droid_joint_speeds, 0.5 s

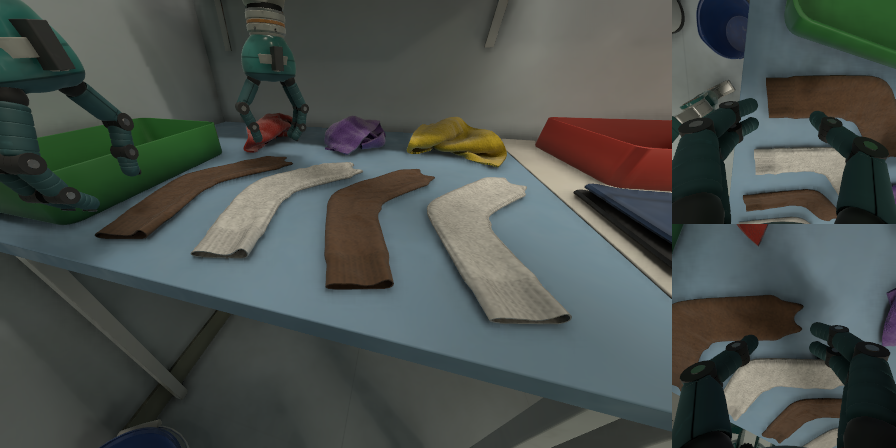R joints 107 28 -73 39 -89 86 -69, 660 -78 66, -1 6 -100, 22 -97 -6, 56, tips 0 -37 146, 12 36 147, -12 36 147. L joints 91 57 -62 109 -99 90 47, 491 136 71, 7 -3 -100, 92 -39 8, 56, tips 0 37 145, 12 -36 147, -12 -36 147. Torso joints 410. Base. Head -20 35. Camera 182 -30 175, 77 -28 -58, -34 -94 0

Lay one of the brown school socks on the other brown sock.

[-0.01, -0.04, 0.00, -0.08, 0.00, -0.01, -0.06, 0.56, 0.000, 0.000, 0.000, 0.000, 0.000, 0.000, 0.000, 0.000, 0.000, -0.02, -0.01, -0.01, -0.01, -0.02, -0.02, 0.01, 0.56, 0.000, 0.000, 0.000, 0.000, 0.000, 0.000, 0.000, 0.000, 0.000, 0.000, 0.000, 0.000, 0.000, 0.00, 0.00]
